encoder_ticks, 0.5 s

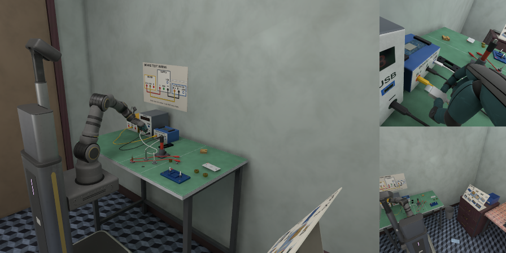R joints -11 20 22 97 -54 74 150, 517 96 65, 45 1 -89, 2 -100 0, 6, tips 15 26 90, 15 50 92, 6 38 54. Torso joints 369. Base. Camera -568 -1264 649, 71 63 -30, 67 -74 2
1924,2271,2294,3146,1430,2894,3750,6,15,26,90,15,50,92,6,38,54,369,0,0,2048

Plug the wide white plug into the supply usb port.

1880,2317,2300,3079,1413,2931,3773,0,16,30,88,16,45,90,6,38,54,369,0,0,2048
